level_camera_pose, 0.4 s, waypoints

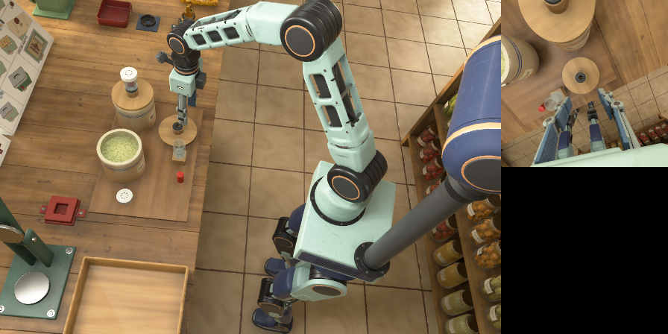R -64 1002 761, 1 100 0, 28 0 96, 62. Base. Camera 1147, 11 86 50, 99 -12 0
R484750440501600500528500596062 B500500500

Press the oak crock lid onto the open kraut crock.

R478765442500600500528500596062
